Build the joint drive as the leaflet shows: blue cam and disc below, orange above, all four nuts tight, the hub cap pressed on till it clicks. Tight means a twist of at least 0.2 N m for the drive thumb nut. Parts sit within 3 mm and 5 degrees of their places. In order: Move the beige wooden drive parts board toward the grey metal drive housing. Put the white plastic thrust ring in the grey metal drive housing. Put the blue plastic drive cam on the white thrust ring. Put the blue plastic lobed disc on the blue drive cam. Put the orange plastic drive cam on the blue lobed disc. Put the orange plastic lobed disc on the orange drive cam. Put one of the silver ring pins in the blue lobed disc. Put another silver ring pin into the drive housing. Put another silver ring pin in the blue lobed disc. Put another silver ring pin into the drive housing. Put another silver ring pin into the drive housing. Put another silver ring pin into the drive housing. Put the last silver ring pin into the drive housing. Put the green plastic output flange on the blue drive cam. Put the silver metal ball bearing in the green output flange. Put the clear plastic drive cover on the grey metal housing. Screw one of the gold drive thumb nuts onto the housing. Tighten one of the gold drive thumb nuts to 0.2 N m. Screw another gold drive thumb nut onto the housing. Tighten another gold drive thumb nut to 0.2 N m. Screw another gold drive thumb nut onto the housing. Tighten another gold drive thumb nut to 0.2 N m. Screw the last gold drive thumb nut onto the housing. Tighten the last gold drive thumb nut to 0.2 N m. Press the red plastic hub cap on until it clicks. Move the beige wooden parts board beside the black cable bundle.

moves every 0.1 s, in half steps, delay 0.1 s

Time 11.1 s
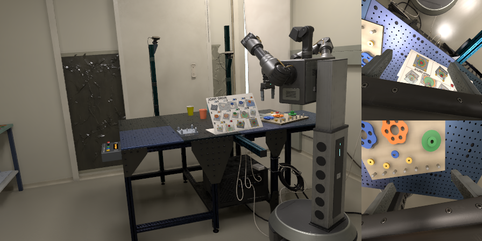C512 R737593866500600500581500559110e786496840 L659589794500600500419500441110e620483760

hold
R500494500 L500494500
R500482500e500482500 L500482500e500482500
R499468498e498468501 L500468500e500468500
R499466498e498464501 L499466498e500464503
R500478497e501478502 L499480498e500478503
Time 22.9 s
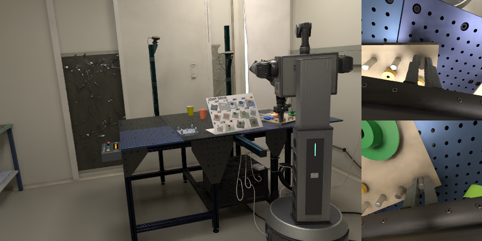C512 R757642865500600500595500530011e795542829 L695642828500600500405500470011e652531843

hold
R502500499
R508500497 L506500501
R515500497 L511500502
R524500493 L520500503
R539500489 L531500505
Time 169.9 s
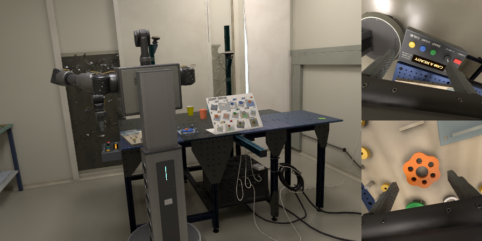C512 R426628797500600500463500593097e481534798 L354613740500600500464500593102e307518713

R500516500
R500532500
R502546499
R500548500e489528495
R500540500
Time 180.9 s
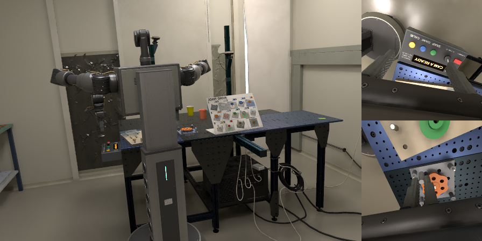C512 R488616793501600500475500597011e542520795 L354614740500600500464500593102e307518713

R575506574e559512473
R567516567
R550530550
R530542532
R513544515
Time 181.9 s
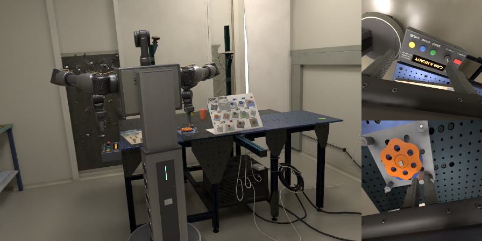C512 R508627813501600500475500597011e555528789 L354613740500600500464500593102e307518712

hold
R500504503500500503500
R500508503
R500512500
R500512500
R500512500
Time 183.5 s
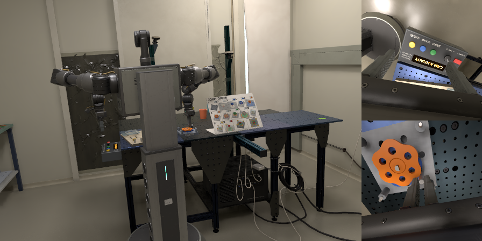C512 R508635814500600500475500597011e554532789 L354613740500600500464500593102e307518712

R500510500
hold
hold
hold
R500500500500500500514
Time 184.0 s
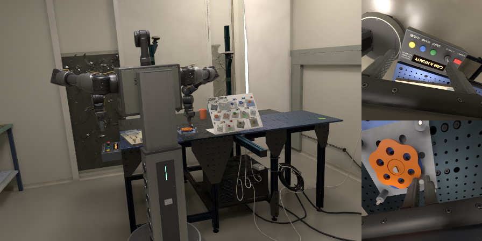C512 R508637814500600500475500597011e553534790 L354613740500600500464500593102e307518712

R500500500500500500511
hold
hold
R499490498
R499472498
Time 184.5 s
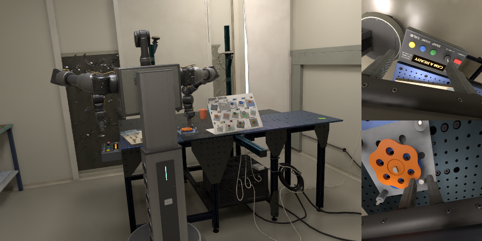C512 R508636814500600500475500597022e553534790 L354613740500600500464500593102e307518712

R486452488e503468500
R463440465
R435452443500498500500
R415476425500496500500
R405492418499494498500e424498534
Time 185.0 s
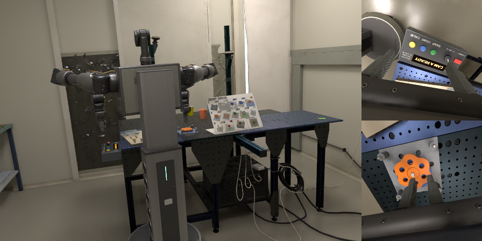C512 R499625805499600501475499597022e552527790 L354613740500600500464500593102e307518713

R404500416e406500537
R407500417500496500500e401504533
R407500417498496501500e390508529
R417500424498496501500
R428502433
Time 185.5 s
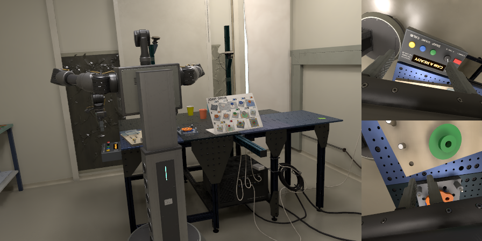C512 R474625784500600500471500596022e528528800 L354613740500600500464500593102e307518713

R445504451500498500500
R462504468
R480504482
R493502493
hold
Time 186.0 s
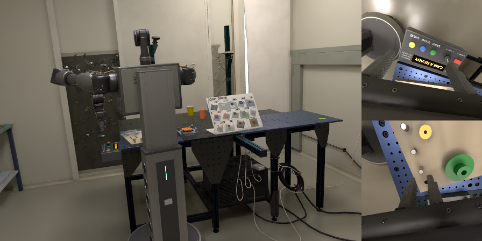C512 R463626774500600500470500595022e510531802 L354613740500600500464500593102e307518713

hold
hold
R500516500500498500500
R502532499
R502546499
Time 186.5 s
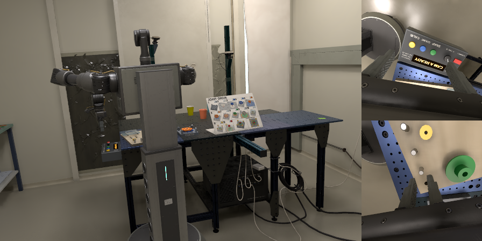C512 R462628774500600500469500595022e509532802 L354613740500600500464500593102e307518713

R502550499
R502542499e496530498
R500526500
R500510500
hold
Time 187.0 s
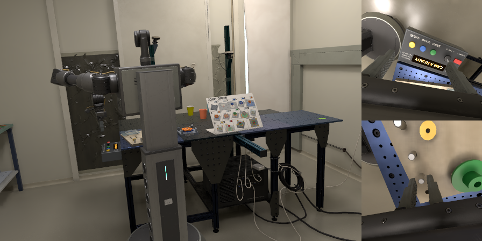C512 R463638774500600500469500595022e509540801 L354613740500600500464500593102e307518713

hold
R500500500
hold
R499500498500500500479
hold
R500500500
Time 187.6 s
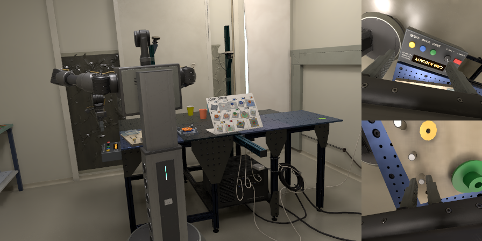C512 R463638774500600500469500595012e509540801 L354613740500600500464500593102e307518713

hold
R500496500
R500490500
R500480500
R500470500
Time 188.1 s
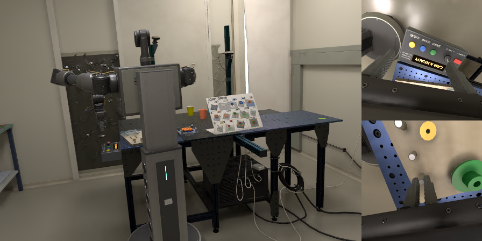C512 R463636774500600500469500595010e509540801 L354613740500600500464500593102e307518713

R500456500499500498500
R500444500
R506436505
R517432517
R533442540e561444496
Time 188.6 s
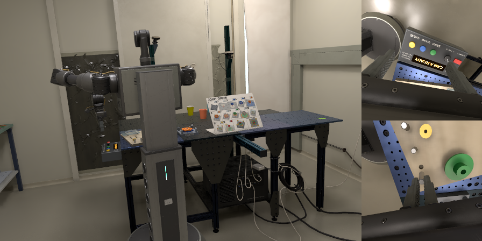C512 R463623775500600500469500595010e510530802 L354613740500600500464500593102e307518713

R555466564e586462490
R569486581e602484484
R576496586e601494480
R576500590e594496477
R576500590e579496476
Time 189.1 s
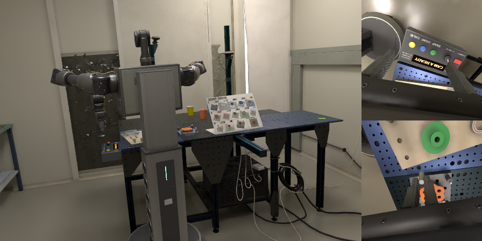C512 R480616793500600499469501595010e531522798 L354613740500600500464500593102e307518712

R573506586e561502479
R567516577e544508483
R550530560
R531542537
R514542517
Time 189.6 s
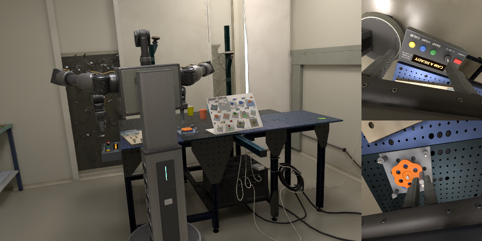C512 R496621812500600499469501595010e546523793 L354613740500600500464500593102e307518713

R503532505
R500520500
hold
hold
hold
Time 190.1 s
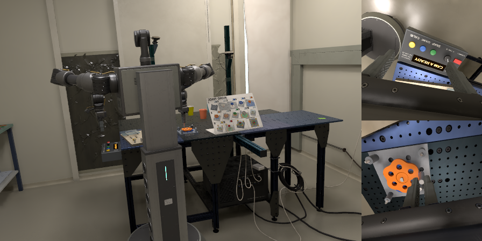C512 R498627814501600500469500595010e546528794 L354613740500600500464500593102e307518713

R499502498
R500506497501500502500
R500510497
R500510500
R500512500
R500512500
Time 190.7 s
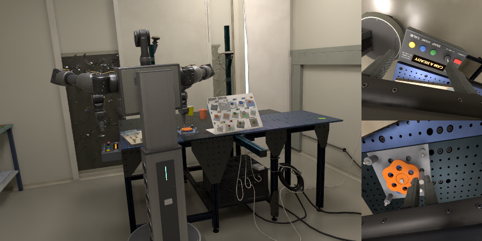C512 R498629813500600500469500595010e546529793 L354613740500600500464500593102e307518713

R500512500
R500510500
R502510499
R500510500
R499512498
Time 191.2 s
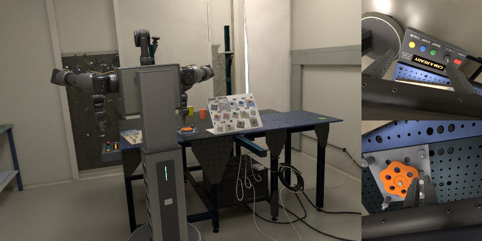C512 R498632813500600500469500595010e546531794 L354613740500600500464500593102e307518713

R499510498
R500510500
R500510500
R500512500
R500512500
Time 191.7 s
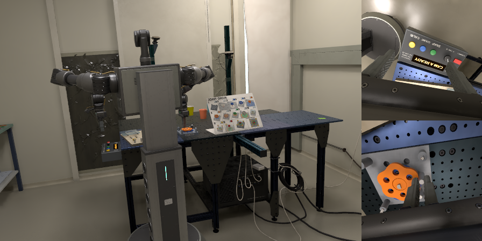C512 R497635813500600500469500595010e545533794 L354613740500600500464500593102e307518713

R500508500
hold
hold
R500502500500500500514
R500502500500500500511
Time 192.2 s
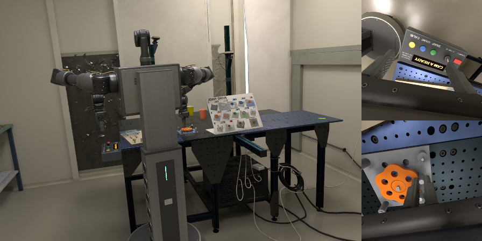C512 R498637813500600500469500595010e545534794 L354613740500600500464500593102e307518713

hold
hold
R500490500
R502474499
R490456490e503470500
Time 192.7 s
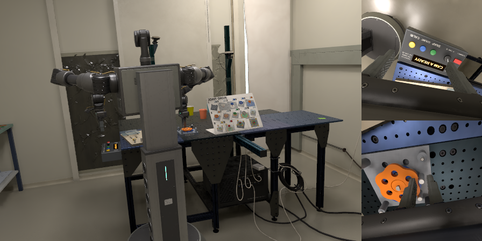C512 R498635814500600500469500595021e545534794 L354613740500600500464500593102e307518713

R473442472e492460503
R451448451500498500500
R431470431
R422490421
R419500420497498500500
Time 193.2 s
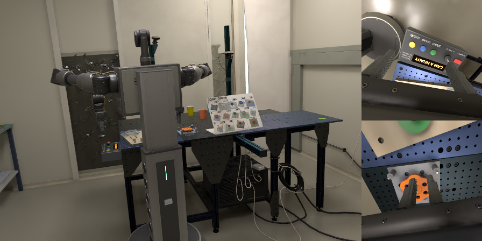C512 R486625802500600501468499595021e541527796 L354613740500600500464500593102e307518713

R419500420e413504522
R419500417500498500500e402502521
R419500417500498500500
R421500419
R429502430498498501500
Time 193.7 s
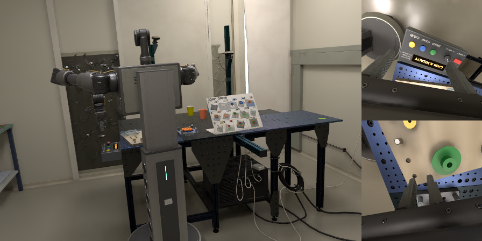C512 R464625781500600500467500594021e517529801 L354613740500600500464500593102e307518713

R442502443
R457502457
R472504471
R486504483
hold
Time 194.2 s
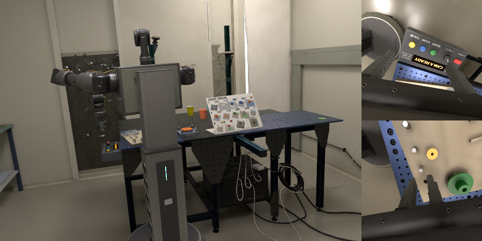C512 R452626769500600500466500594021e498532801 L354613740500600500464500593102e307518713

hold
hold
R500500500
R500502500
R498516501502500499500e489506498
R500532503
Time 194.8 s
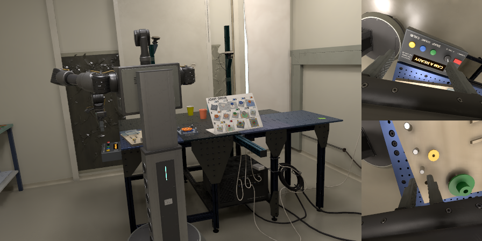C512 R452626769499600500466500594021e497532801 L354613740500600500464500593102e307518713

R500544500
R500548500
R500540500
R500526500
R502512499
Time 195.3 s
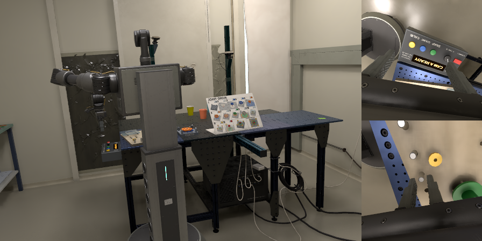C512 R452636769500600500466500594021e495540801 L354613740500600500464500593102e307518713

hold
R500500500
hold
hold
R500500500499500498479
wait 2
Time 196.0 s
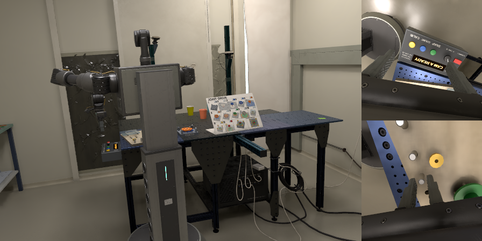C512 R452638769500600500466500594021e495541800 L354613740500600500464500593102e307518713

hold
hold
hold
R500496500
R500490500
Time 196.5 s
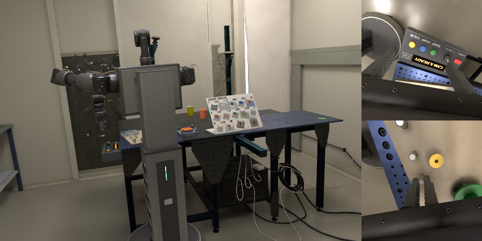C512 R452638769501600500466500594010e495541800 L354613740500600500464500593102e307518713

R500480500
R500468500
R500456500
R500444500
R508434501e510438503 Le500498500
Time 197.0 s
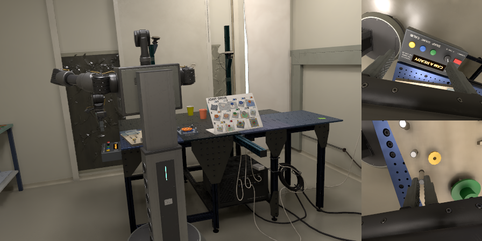C512 R452631769501600500466500594010e495536801 L354613740500600500464500593102e307518713

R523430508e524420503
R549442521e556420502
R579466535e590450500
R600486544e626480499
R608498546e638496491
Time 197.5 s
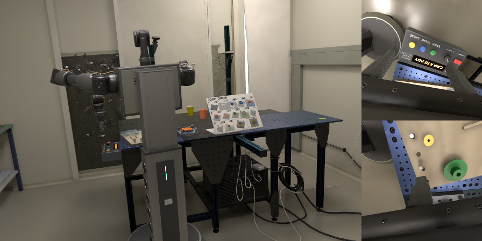C512 R461617773501600500466500594000e507519801 L354614740500600500464500593102e307518713

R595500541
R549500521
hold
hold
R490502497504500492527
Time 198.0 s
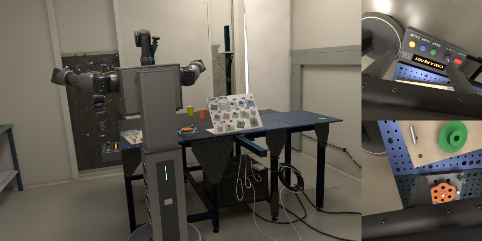C512 R479616781500600500466500594000e529519799 L354613740500600500464500593102e307518713

R485508493507498483500
R471514486513496466500
R455516481519494455500e271492495
R445516478523494449500e248492466
R448514478525494448500e264506437
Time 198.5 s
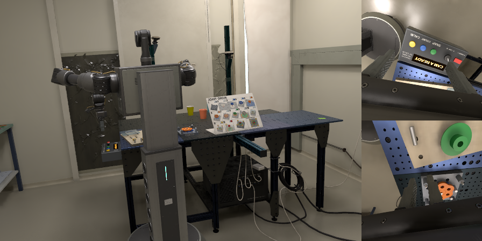C512 R474619778522597509463500593027e499518801 L354613740500600500464500593102e307518713

R451518476523494447500e278520408
R452526478522494448500e292534380
R460534482518494460500e349548394
R471544486511496475500
R485542493506498488500
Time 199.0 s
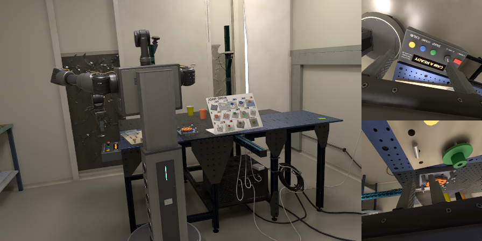C512 R461625773561575528459500591027e445525778 L354613740500600500465500593102e307518713

R497530500502498496500
R503518500
hold
hold
hold
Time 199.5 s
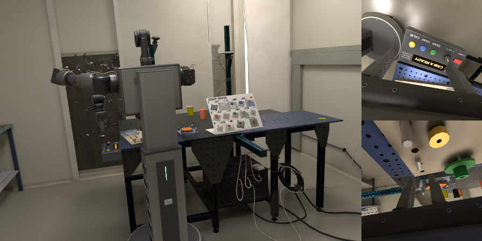C512 R459632772564570530458500591027e439533773 L354613740500600500465500593102e307518713

hold
R504514499500510500500
R509528499500520500500
R507536500500520500500
R504536499500514500500
